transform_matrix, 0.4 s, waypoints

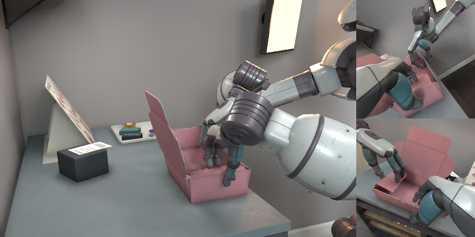R 700 96 920, -1 26 -97, 100 9 2, 34, tips 21 31 153, 30 85 155, 6 85 155. L 759 245 930, 6 -33 -94, -11 94 -33, 52, tips 21 -21 154, 30 -94 155, 6 -93 154. Base. Camera 1026 1145 1283, -18 -96 -22, -98 19 -5
right matrix: -0.087 0.996 -0.007 0.700 0.962 0.086 0.258 0.096 0.257 0.016 -0.966 0.920; gripper: 0.034; thumb: 0.021 0.031 0.153; index: 0.030 0.085 0.155; middle: 0.006 0.085 0.155
left matrix: -0.992 -0.110 0.057 0.759 -0.123 0.938 -0.325 0.245 -0.018 -0.330 -0.944 0.930; gripper: 0.052; thumb: 0.021 -0.021 0.154; index: 0.030 -0.094 0.155; middle: 0.006 -0.093 0.154
base: 0.000 0.000 0.000

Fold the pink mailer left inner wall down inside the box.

right matrix: -0.087 0.996 -0.008 0.701 0.962 0.086 0.257 0.096 0.257 0.015 -0.966 0.919; gripper: 0.031; thumb: 0.021 0.033 0.153; index: 0.030 0.083 0.155; middle: 0.006 0.083 0.155
left matrix: -0.993 -0.112 0.048 0.759 -0.121 0.941 -0.315 0.245 -0.010 -0.319 -0.948 0.924; gripper: 0.051; thumb: 0.022 -0.021 0.154; middle: 0.006 -0.092 0.155
